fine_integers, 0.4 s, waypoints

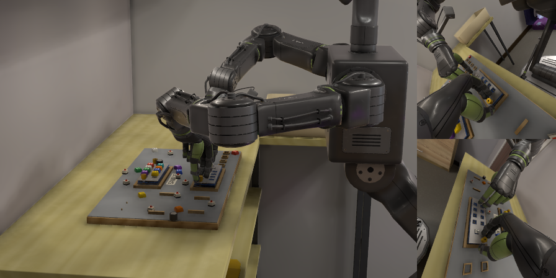R 405 -68 54, -1 0 -100, 42 91 -1, 21, tips 15 29 125, 24 64 125, 6 65 125, -10 40 63, -21 39 58. L 408 71 56, 0 0 -100, 30 95 0, 22, tips 15 -28 125, 24 -65 126, 6 -65 125, -10 -40 66, -21 -39 59. Base. Camera 174 1693 581, 13 -96 -26, -99 -13 0
40523,-6821,5449,-6818,-30561,60,2085,1529,2870,12472,2350,6435,12505,630,6475,12489,-964,4035,6278,-2123,3927,5781,40798,7082,5597,-4774,-31026,15,2211,1537,-2805,12467,2409,-6520,12553,635,-6510,12550,-956,-4045,6566,-2131,-3939,5891,0,0,0

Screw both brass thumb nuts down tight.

40579,-6792,5509,1243,-31300,70,2136,1545,2887,12469,2350,6457,12510,628,6439,12446,-964,4021,6575,-2131,3938,5942,40705,7045,5552,3025,-31238,8,2193,1545,-2815,12467,2407,-6578,12553,628,-6554,12550,-957,-4053,6535,-2112,-3941,5894,-7,-20,2
